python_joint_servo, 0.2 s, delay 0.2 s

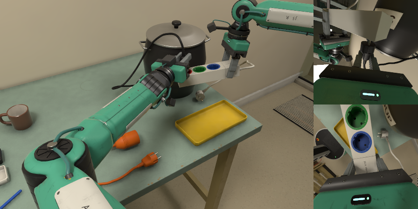R joints 91 54 -92 83 -81 85 -33, 655 -379 193, -2 15 -99, 87 -48 -9, 55. L joints 75 4 -92 63 -129 -15 -145, 737 -243 251, 38 -92 6, 92 37 -15, 21. Torso joints 691. Camera 172 277 655, 63 -46 -63, -58 -82 1
right.servo_j([1.583, 0.951, -1.611, 1.442, -1.422, 1.492, -0.579])
right.gripper.move(0.055)
left.servo_j([1.311, 0.071, -1.613, 1.107, -2.249, -0.263, -2.524])
left.gripper.move(0.021)
torso.move(0.691)

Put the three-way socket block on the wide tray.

right.servo_j([1.584, 0.953, -1.609, 1.445, -1.421, 1.490, -0.579])
right.gripper.move(0.045)
left.servo_j([1.290, 0.066, -1.608, 1.098, -2.254, -0.278, -2.537])
left.gripper.move(0.000)
